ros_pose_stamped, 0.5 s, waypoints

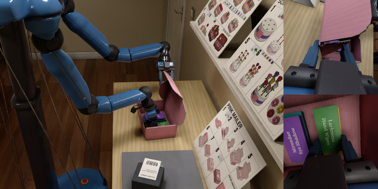R 528 0 32, 26 3 -97, 10 -100 0, 49. L 610 160 204, -3 -75 -66, -100 -4 8, 52. Base. Camera 321 -1268 1049, 9 84 -54, 100 -10 1
right_pose: {position: {x: 0.5281, y: 0.0000, z: 0.0324}, orientation: {x: -0.990, y: -0.048, z: -0.132, w: 0.007}}
right_gripper: {position: 0.0490}
left_pose: {position: {x: 0.6103, y: 0.1602, z: 0.2035}, orientation: {x: 0.667, y: -0.620, z: 0.270, w: 0.311}}
left_gripper: {position: 0.0522}
base: {forward: 0.0000, left: 0.0000, turn_left: 0.000}

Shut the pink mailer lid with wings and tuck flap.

right_pose: {position: {x: 0.5274, y: -0.0017, z: 0.0281}, orientation: {x: -0.990, y: -0.049, z: -0.131, w: 0.006}}
right_gripper: {position: 0.0640}
left_pose: {position: {x: 0.6234, y: 0.1533, z: 0.2015}, orientation: {x: 0.667, y: -0.621, z: 0.266, w: 0.314}}
left_gripper: {position: 0.0000}
base: {forward: 0.0000, left: -0.0001, turn_left: 0.000}
